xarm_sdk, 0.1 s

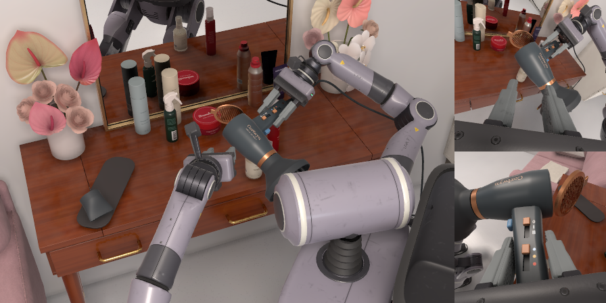R 365 -396 231, 38 74 -56, 92 -27 27, 42. L 372 -122 327, 16 -88 -45, -95 -27 19, 36. Camera -62 767 1242, 31 -67 -68, -91 -41 -1
right.set_servo_cartesian([365.1, -396.2, 230.6, 154.1, -51.3, 94.6])
right.set_gripper_position(381)
left.set_servo_cartesian([372.0, -122.2, 327.1, 157.6, -60.8, -54.4])
left.set_gripper_position(328)

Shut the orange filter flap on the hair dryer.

right.set_servo_cartesian([353.0, -391.2, 220.9, 146.0, -45.0, 107.8])
right.set_gripper_position(296)
left.set_servo_cartesian([376.0, -147.6, 309.9, 154.5, -58.8, -53.9])
